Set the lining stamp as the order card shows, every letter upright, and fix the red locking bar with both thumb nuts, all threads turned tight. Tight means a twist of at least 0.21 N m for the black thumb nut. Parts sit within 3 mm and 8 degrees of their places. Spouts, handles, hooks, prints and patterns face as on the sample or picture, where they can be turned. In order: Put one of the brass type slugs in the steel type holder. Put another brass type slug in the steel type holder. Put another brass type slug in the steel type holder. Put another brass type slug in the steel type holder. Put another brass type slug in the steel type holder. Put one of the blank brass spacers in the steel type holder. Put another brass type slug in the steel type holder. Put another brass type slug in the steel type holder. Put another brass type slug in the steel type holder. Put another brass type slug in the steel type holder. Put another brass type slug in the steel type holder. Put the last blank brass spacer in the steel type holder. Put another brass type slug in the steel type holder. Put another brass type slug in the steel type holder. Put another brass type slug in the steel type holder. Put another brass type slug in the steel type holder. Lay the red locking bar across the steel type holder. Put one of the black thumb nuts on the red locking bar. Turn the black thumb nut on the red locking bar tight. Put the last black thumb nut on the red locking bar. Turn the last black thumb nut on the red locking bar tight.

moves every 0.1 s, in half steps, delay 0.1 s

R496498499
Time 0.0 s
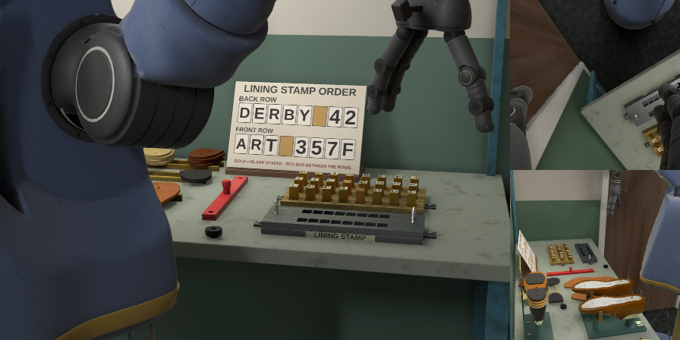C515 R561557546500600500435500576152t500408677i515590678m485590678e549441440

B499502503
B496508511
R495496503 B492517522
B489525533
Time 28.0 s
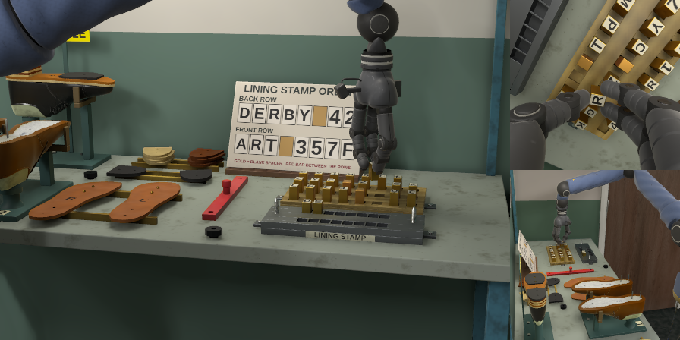C515 R554602646501600501451500587011t500483676i515516677m485518679e510477549

R470494460500394500500t500506498e477456483
R470496460500396498500e474454486
R468496462500396498500
R468494462500394498500
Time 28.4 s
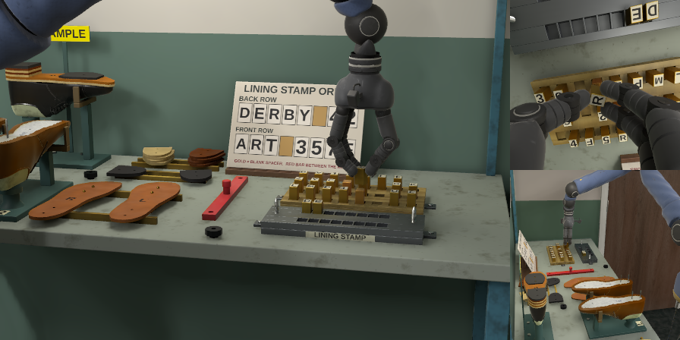C515 R548602638501600502403500525011t500483677i515515677m485518678e503466545

R468494460501394496500
R468496460503394497500
R470496460500394498500e466454498
R470494460500396498500e464454506
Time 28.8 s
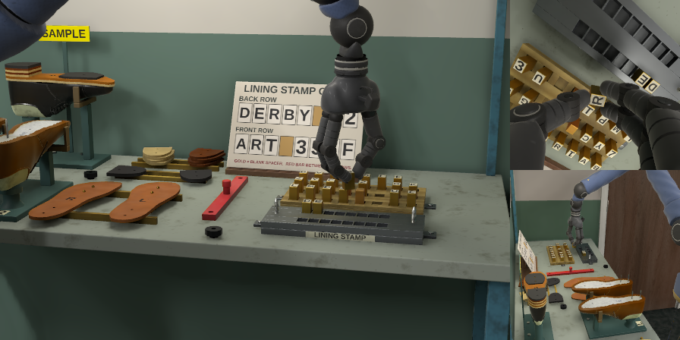C515 R541602629501600503416503446011t500483677i515515677m485518678e495454543

R469494464501400496500
R471494465501404496500
R473496465501410496500
R479500473501430496500e498498483
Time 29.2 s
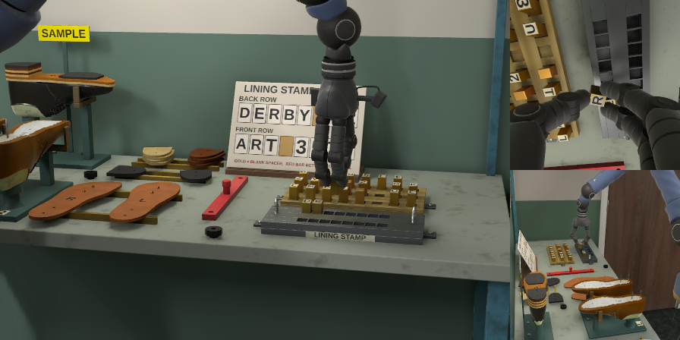C515 R535601622501600504474505404011t500483677i515515677m485518678e486444543

R486506480500452498500e515518477
R492516490500476500500e520524492
R493524496
R494522501
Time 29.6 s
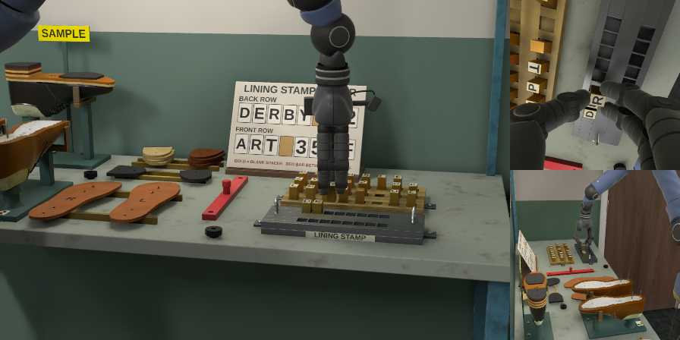C515 R533605620501600505496505400011t500483677i515515677m485518678e489447540

R496516499
R497508497
R498502498
hold
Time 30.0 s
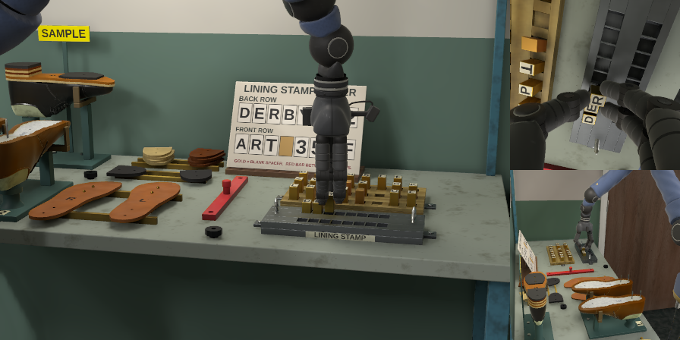C515 R532609620501600505496505400011t500483677i515515677m485518678e490449540

R498496500
hold
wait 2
R497498497500502500500
R496500499500504500500
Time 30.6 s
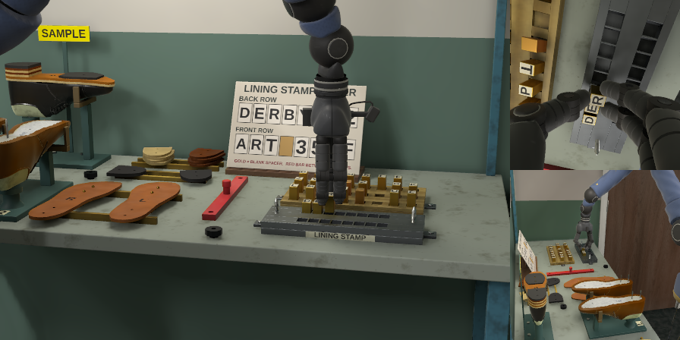C515 R532609620501600505495505400011t500483677i515515677m485518678e490449540

R496502499
R496504499
R496506499
R498506498
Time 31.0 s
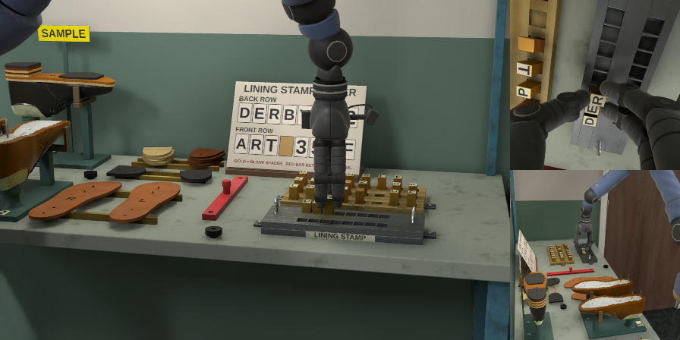C515 R532610620501600505494505400011t500483677i515515677m485518678e491450541

R498506498
R498506498i500499500m500491497
R497504497
hold
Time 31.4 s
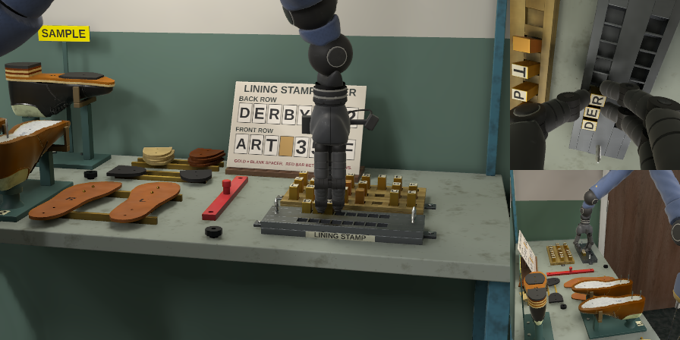C515 R532612620501600505494505400011t500483677i515515677m485518678e492451541

hold
hold
Rt500504499m500495498
Rt500501500i500501500m500499500
Rt500499500m500501500
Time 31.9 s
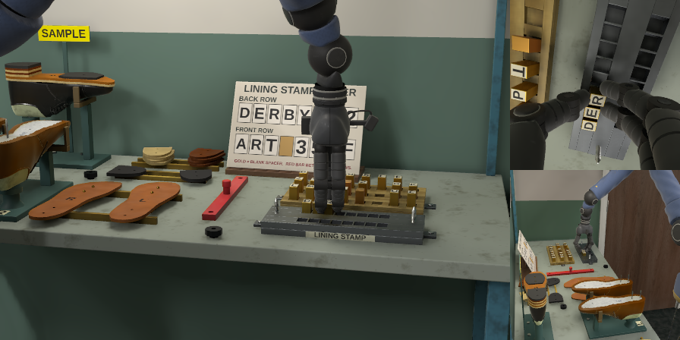C515 R532612620501600505494505400011t500483677i515515678m485518678e492451541

R498494498t500497500i500503500m500503500
R498488500496500501500t500496500i500505500m500504500
R498480500489500502500t500495499i500506500m500505499
R498470502m500502499
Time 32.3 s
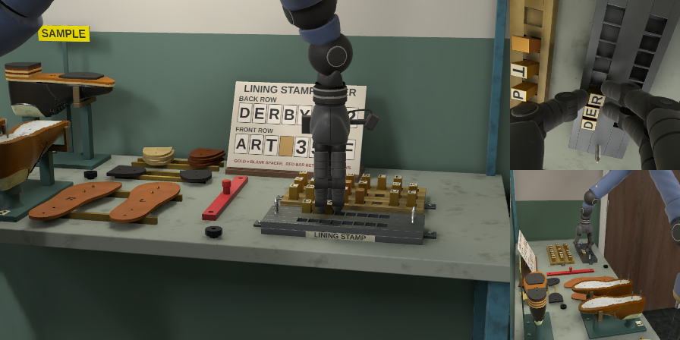C515 R532611620500600502494502400018t500479677i515518677m485521679e491450544

R497464505
R495468523500502500500t500499500m500499500
R489478549500504500500
R484490578500504500500
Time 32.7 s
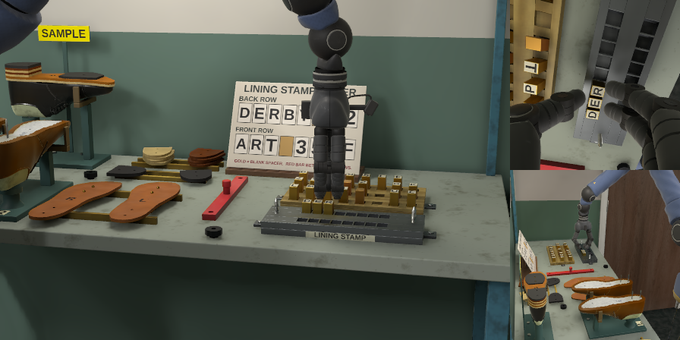C515 R531605624500600500493500400024t500476676i515522678m485523678e490448547

R481496596500506500500
R479496602500506500500
R478496600500506500500e511524578
R478496600502506500500e507522579
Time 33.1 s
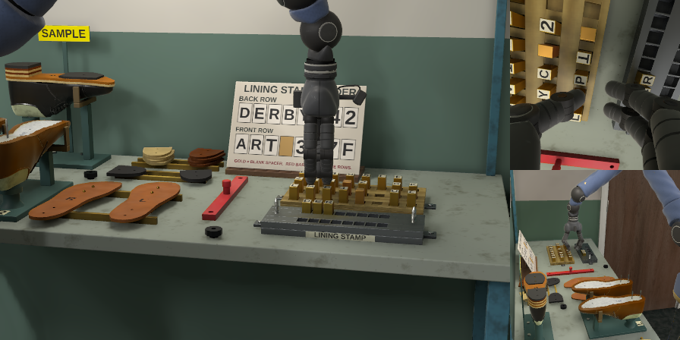C515 R528604645500600499489499401024t500476676i515522678m485522678e492452563

R478496598502504500500
R479496592502504498500
R483498584502506498500
R486500562
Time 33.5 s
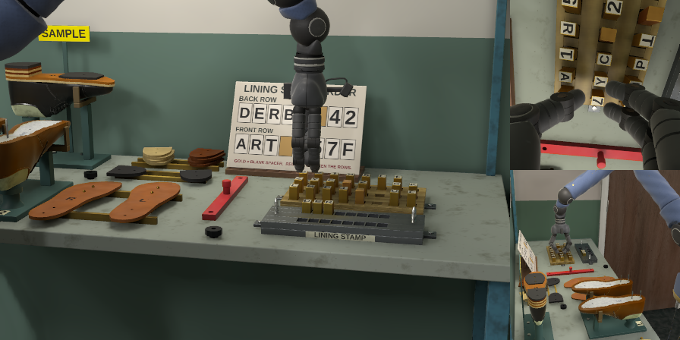C515 R524605667500600499485499401024t500476676i515522678m485522678e491455580

R489502539502502500500
R494500517
hold
R498496498
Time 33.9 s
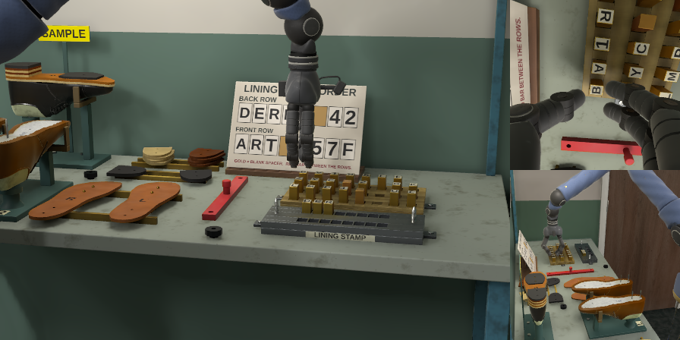C515 R523606675500600499483499401024t500476676i515522678m485522678e491457584

hold
hold
R501502496
R503508495
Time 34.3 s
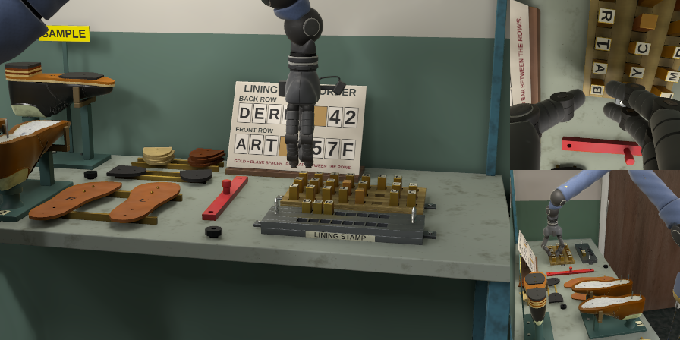C515 R523606674500600500483500401024t500476676i515522678m485522678e491457584

R503516497
R498522498
R498520498
R498514498
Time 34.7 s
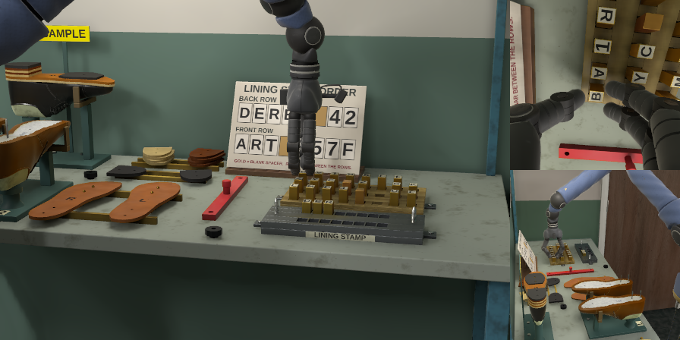C515 R524611674500600500483500401024t500476676i515522678m485522678e493460585

R498506500
hold
hold
hold
R497498497500494500500t500504500i500496500m500495500
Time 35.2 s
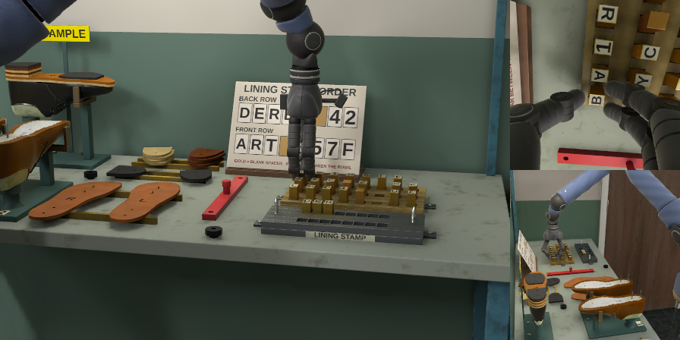C515 R524612674500600500483500401024t500476676i515522678m485522678e493460586

R497500497500488500500
R497498497500486500500t500505500m500495500
R498498498502486500500t500504500i500501500m500495500
R498498498502490500500t500501500i500501500m500499500
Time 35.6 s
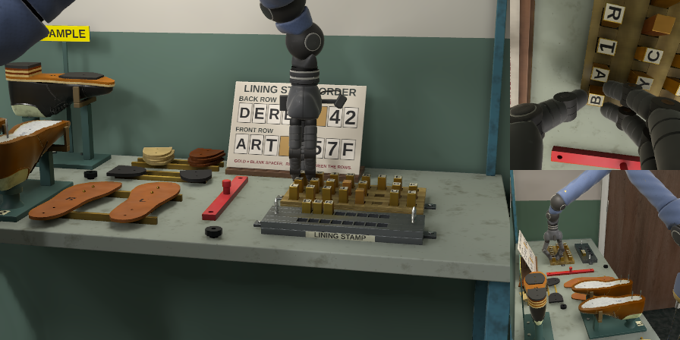C515 R523613674500600500493500400016t500480677i515519678m485518678e493460586

Rt500503499i500498499m500498499
Rt500504498i500496499m500496498
hold
Rt500505498i500496499m500495498
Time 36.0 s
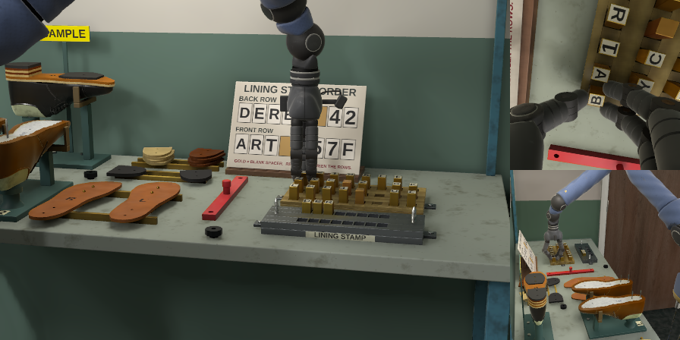C515 R523613674500600500495500400014t500481676i515518677m485517678e493460586

R498494500
R498488500
R498480498t500503499i500499500m500496499
R497466497
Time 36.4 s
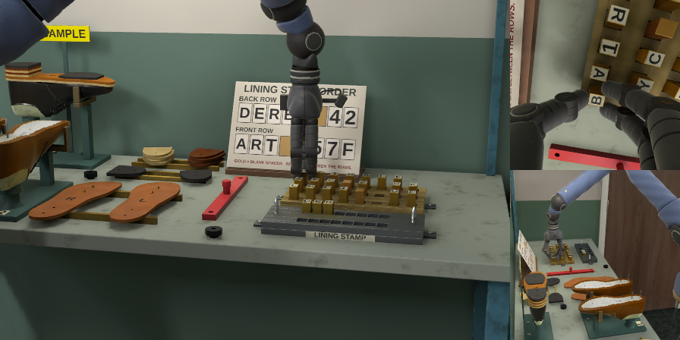C515 R524611674500600500494500400013t500481676i515517677m485517678e492459585

R497454493
R504452472
R512460445t500504499m500495498
R522476419502500498500i500498500m500494498
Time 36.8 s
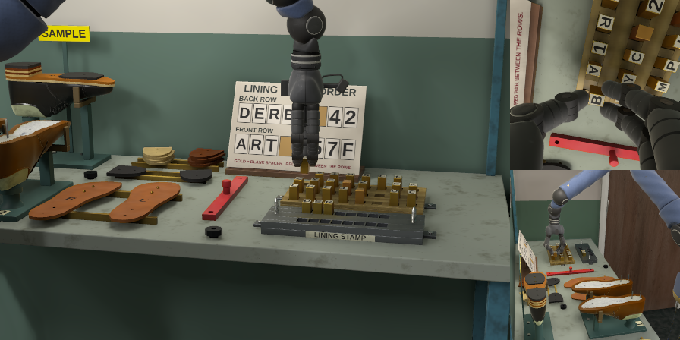C515 R525602668500600501494501400013t500481676i515517677m485517678e491454578

R526490401t500505498
R528496394e509492422
R528496394502500498500i500498499e504490425
R526494395m500494498
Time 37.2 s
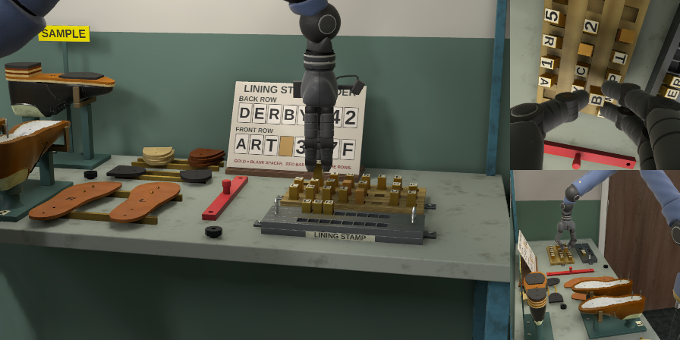C515 R531602646501600503495503400013t500482676i515517678m485517678e492450558

R525494397
R524496401500500500500
R523498409
R517500432500500498500
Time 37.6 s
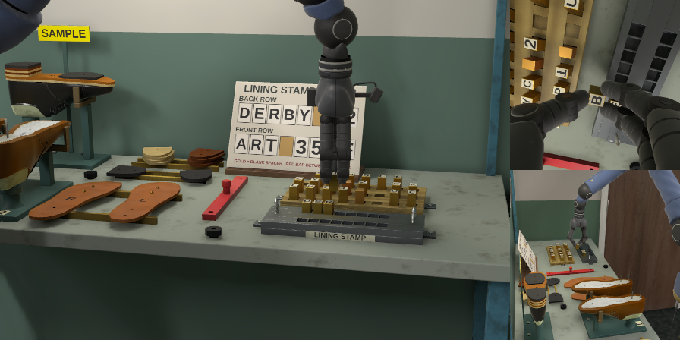C515 R536602624500600505495505400013t500482676i515516677m485517678e490447541

R510504457500500498500
R503514478
R497522495
R496522499
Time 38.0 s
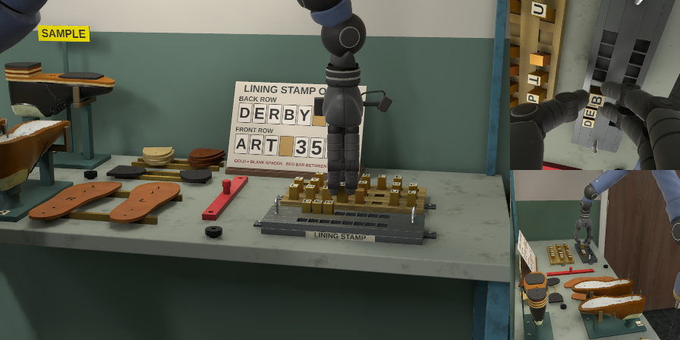C515 R537605619501600505495505400012t500482676i515516677m485517678e491449538

R496516499
R497506497
R497502497
hold
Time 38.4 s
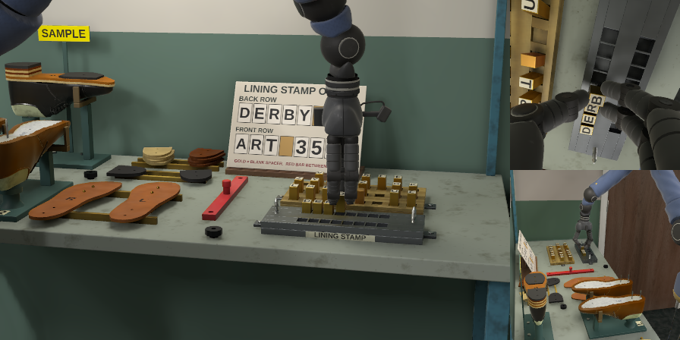C515 R537608619501600505495505400012t500482676i515516677m485517678e492450539

hold
hold
hold
R498498500500504500500
R496500499
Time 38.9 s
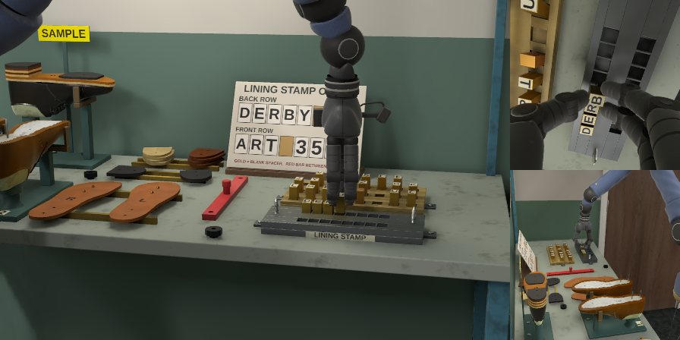C515 R537609619501600505494505400012t500482676i515516677m485517678e492451539

R497504497
R497506497
R498506500
R498506500
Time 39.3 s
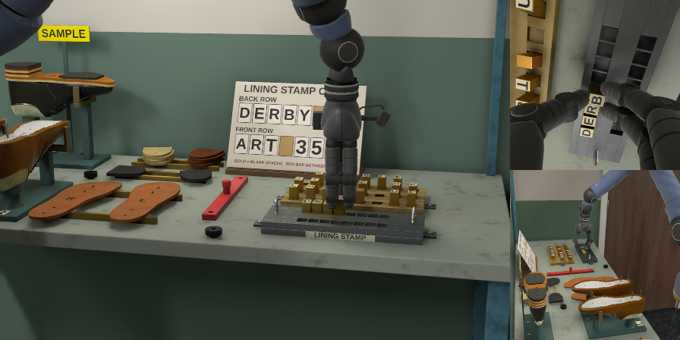C515 R537611619501600505493505400012t500482676i515516677m485517678e493452539

R498506498
R498504498
hold
hold
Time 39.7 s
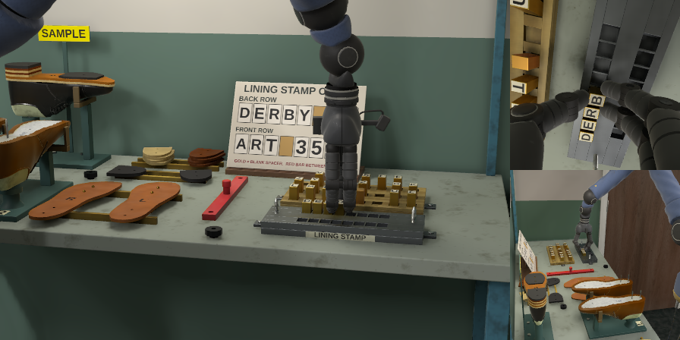C515 R537612619501600505493505400012t500482676i515516677m485517678e494453540

hold
R497498497t500502500i500499500m500496499
Rt500501500i500499500m500499500
Rt500498500i500502500m500502500
R498494498t500498500i500504500m500503500
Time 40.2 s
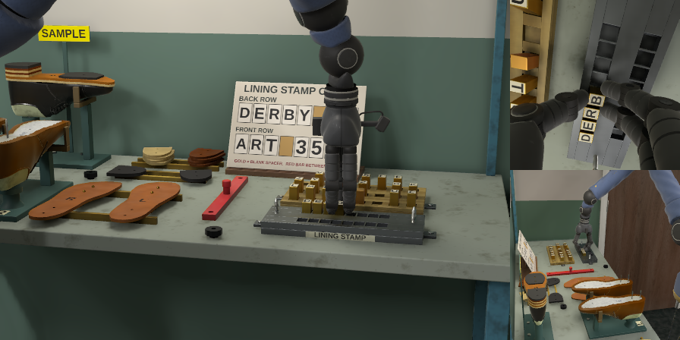C515 R537613619501600505493505400013t500481676i515516677m485517678e494453540

R498488500496500501500t500497500m500504500
R498480500491500502500
R498470502t500499499
R497462503t500499500i500501501
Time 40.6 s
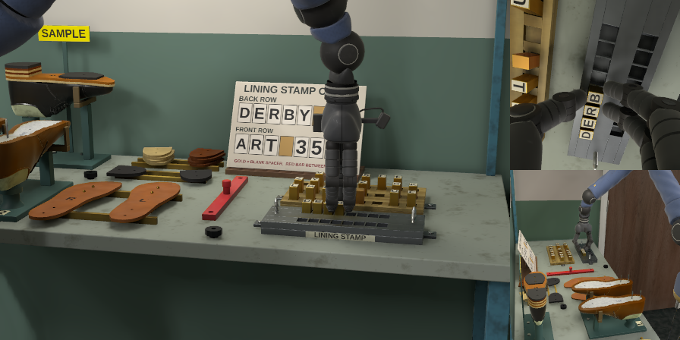C515 R537610619500600501493501400020t500478676i515520677m485521678e492451543

R493466523498502500500i500502501m500501500
R487478548498504500500
R483490574500506500500t500499500e512516556
R478496589500506500500t500499500
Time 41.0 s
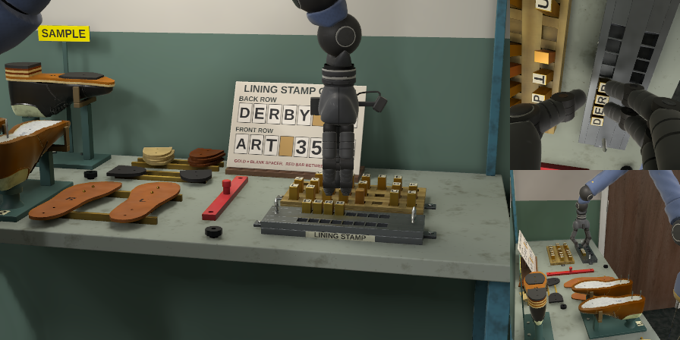C515 R535604627500600500491500400022t500477676i515521678m485522678e492450549

R475498593500506500500
R475496593502506500500
R478496587502506500500
R479496577502506500500
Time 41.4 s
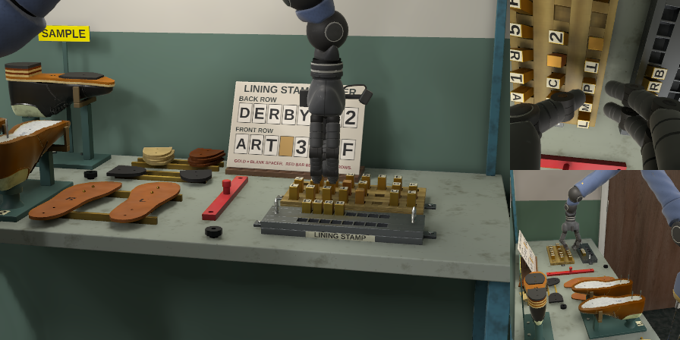C515 R531605647500600499486499401023t500476676i515522678m485522678e494454564

R483500560502506500500
R489506539
R494518517
R497526503
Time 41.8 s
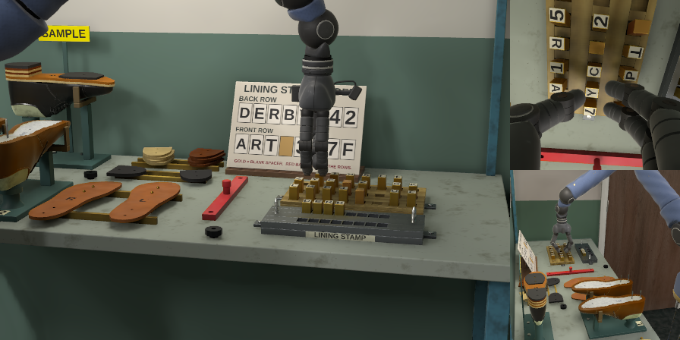C515 R528606659500600499483499401023t500476676i515522678m485522678e495457571

R498524498
R498518498
R498508498
hold
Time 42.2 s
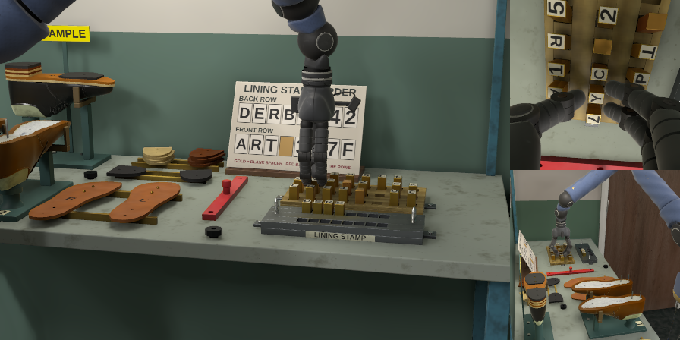C515 R528612660500600500483500401023t500476676i515522678m485522678e497460572

hold
hold
hold
R496500499500496500500t500504500i500495500m500494500
R496502499500490500500
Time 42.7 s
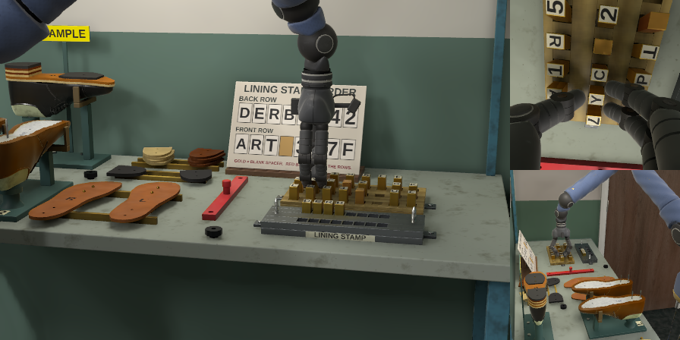C515 R528612660500600500484500401022t500477676i515521678m485522678e497460572

R497500497500488500500t500504500i500495500
R497498497500488500500t500504501i500499500m500496500
Rt500501499i500499499m500498499
Rt500504498i500496498m500496498
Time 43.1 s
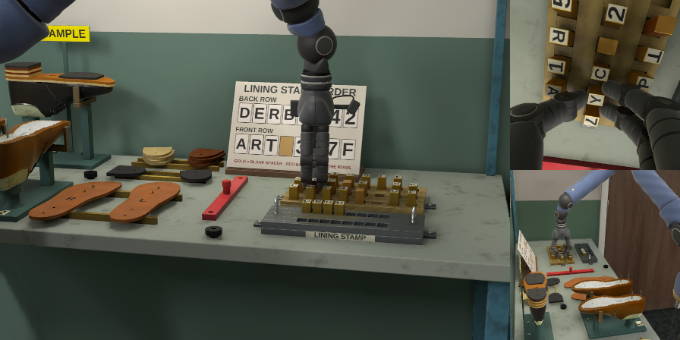C515 R528613659500600500492500400015t500480677i515518678m485517679e496459573

Rt500505497i500494498m500495498
Ri500495499
hold
R498492500i500497499
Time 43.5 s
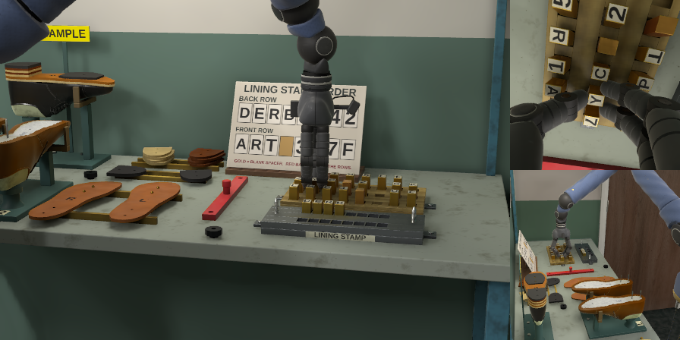C515 R528613659500600500492500400013t500481676i515516678m485516678e496459573

R498486500m500495498
R498472498
R498458498
R504452484
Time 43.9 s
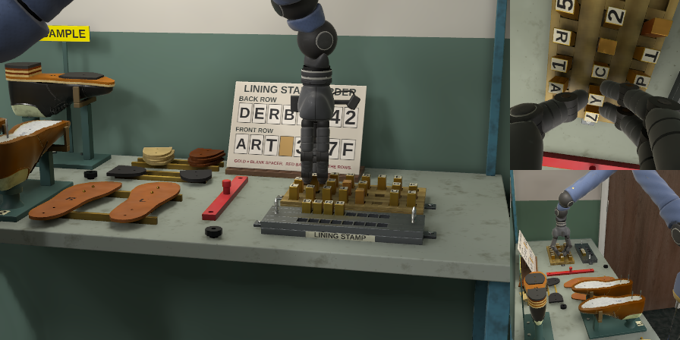C515 R528608660500600500492500400013t500481676i515515678m485516678e495457572

R511454459500498498500e489478467
R521468433502498498500e495482448
R530484412e503490433
R534494403504500499500e504496427
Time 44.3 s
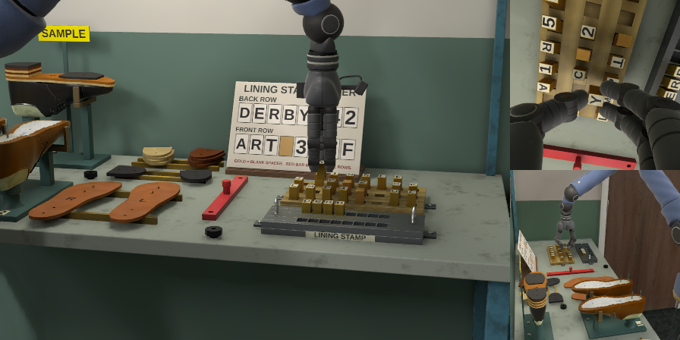C515 R533602646500600502493502400013t500481676i515515678m485516678e493451559

R533496401
R532494403502498498500
R531494409
R525498424500498500500
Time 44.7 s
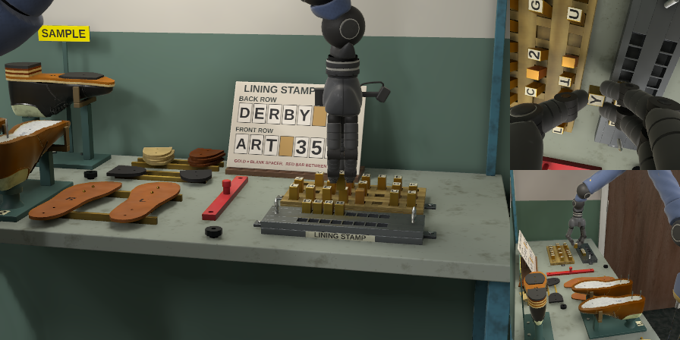C515 R540601625501600505494505400013t500481676i515515678m485516678e491449542

R516504446
R507512469500500500500
R501520488
R497522497
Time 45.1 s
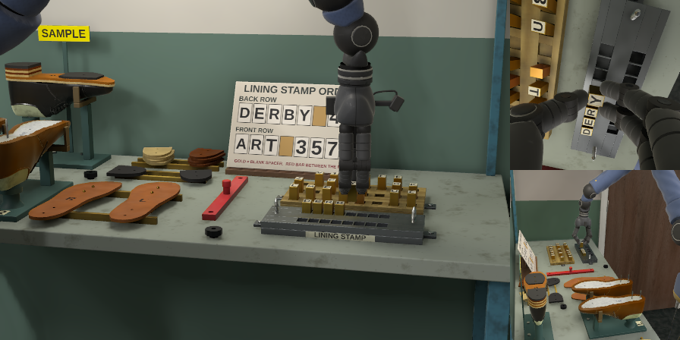C515 R542605618500600505494505400013t500481676i515515678m485516678e491450538

R496520499
R496512499
R498504500500500498500
hold
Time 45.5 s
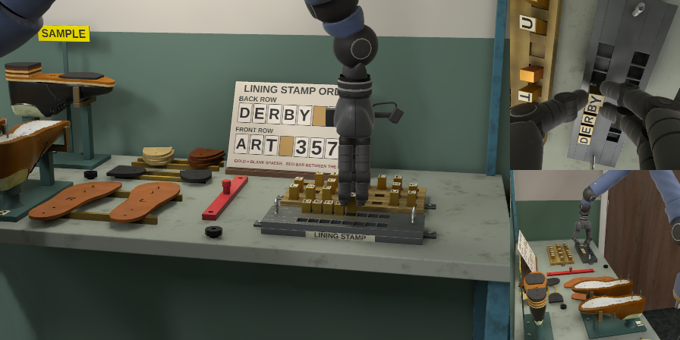C515 R542609618501600505494505400013t500481676i515515678m485516678e493452539

hold
hold
R497498497500504500500
R497500497500508500500
R497500497500506500500
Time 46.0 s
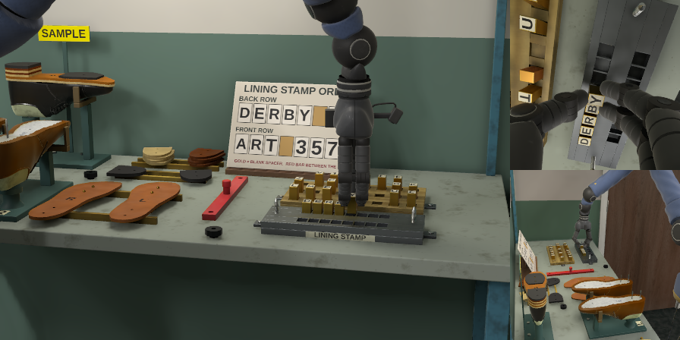C515 R542609618501600505492505400013t500481676i515515678m485516678e493452538

R497502497
R497506497
R498508498
R498508500
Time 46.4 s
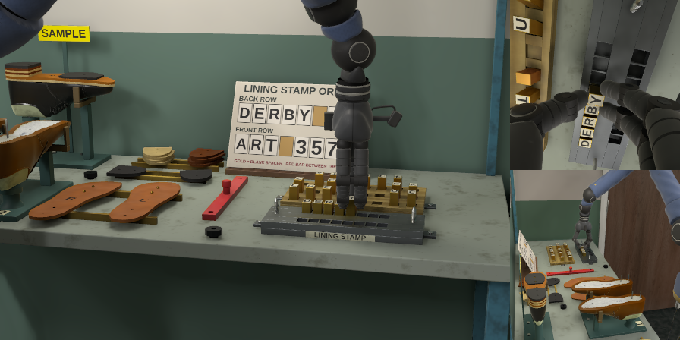C515 R542611617501600505490505401013t500481676i515515678m485516678e494453539

R498506500
hold
hold
R497496497
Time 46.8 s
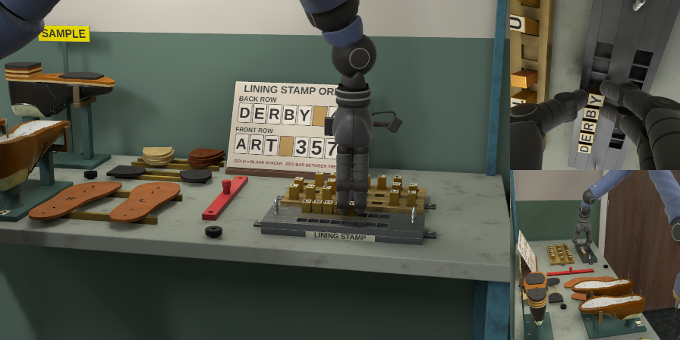C515 R542612618501600505490505401013t500481676i515515678m485516678e495454539

hold
hold
hold
Rt500503499i500499500m500498499
Rt500499500i500499500m500499500
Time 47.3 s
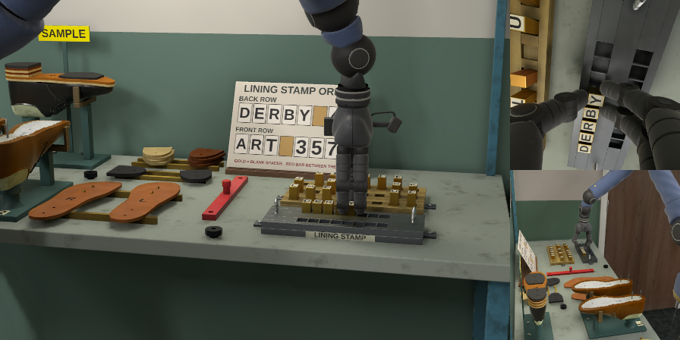C515 R542613618501600505490505401013t500481676i515515678m485516678e495454539

Rt500498500i500502500m500502500
R498494500t500497500i500503500m500503500
R498488500496500501500t500497500i500504500m500503500
R498480500491502502500t500498500
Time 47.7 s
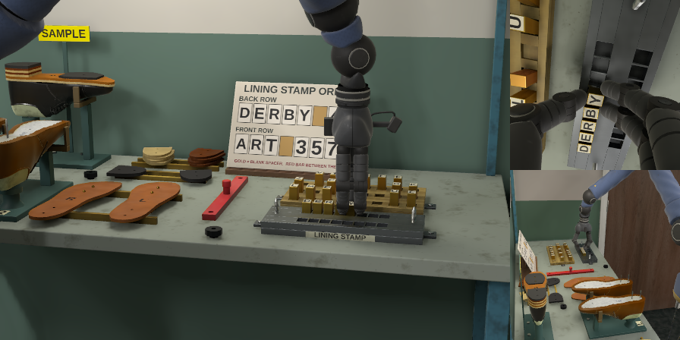C515 R542612618501600504490504401017t500478676i515517678m485518678e495454540

R498470500i500503500m500503500
R500464502496500501500i500503500
R504468517498500500500
R510478539500504500500
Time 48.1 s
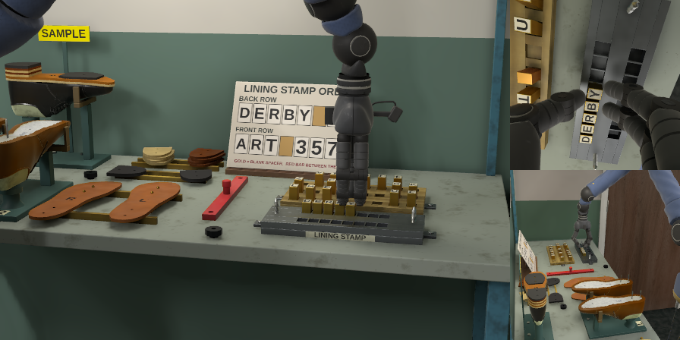C515 R542606618500600500490500401022t500477676i515521678m485521678e492451543

R514490558500506500500
R519496570500506500500
R519498570500506500500
R517496563
